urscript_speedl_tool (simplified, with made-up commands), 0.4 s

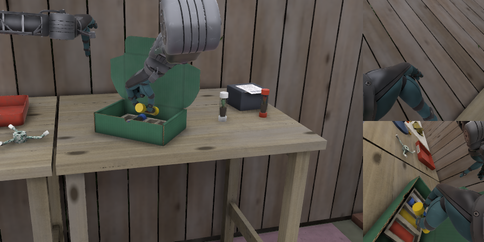R -107 369 1141, 15 94 31, -90 0 43, 14, tips 17 24 124, 15 62 125, 7 45 63, -10 43 56. L -308 206 1375, 6 71 70, -6 70 -71, 96, tips 15 12 123, 21 -106 124, 4 -106 125, -13 -107 122. Base. Camera 458, 1 34 94, 100 -3 0

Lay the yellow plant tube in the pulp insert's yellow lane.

right: speedl(in_tool([0.004, 0.002, 0.016, -0.02, -0.05, -0.02]), a=5)
right: rq_move(253)
right: set_thumb([0.000, 0.000, 0.000])
right: set_index([0.000, 0.000, 0.000])
right: set_middle([0.000, 0.000, 0.000])
right: set_ring([0.000, 0.000, 0.000])
left: speedl(in_tool([0.000, 0.000, 0.000, 0.00, 0.00, 0.00]), a=5)
left: rq_move(0)
left: set_thumb([0.000, 0.000, 0.000])
left: set_index([0.000, 0.000, 0.000])
left: set_middle([0.000, 0.000, 0.000])
left: set_ring([0.000, 0.000, 0.000])
set_base([0.000, 0.000, 0.000])
